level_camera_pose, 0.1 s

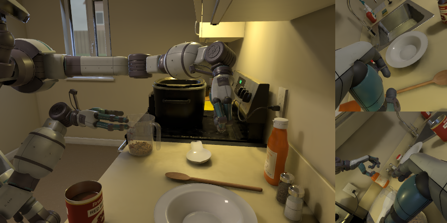R -180 247 833, 95 10 31, 31 -2 -95, 119, tips 21 -14 152, 30 130 154, 6 130 154. L 164 229 656, 5 100 -5, 5 5 100, 16, tips 24 -33 133, 25 -84 136, 8 -54 93. Camera 393, 0 26 97, 100 0 0
R455562458595510531531498405119t500500500i500500500m500500500 L541557414505600495505505600016t500500500i500500500m500500500

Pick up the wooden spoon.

R452569458593523529530499405119 L545564405502600498517502598016
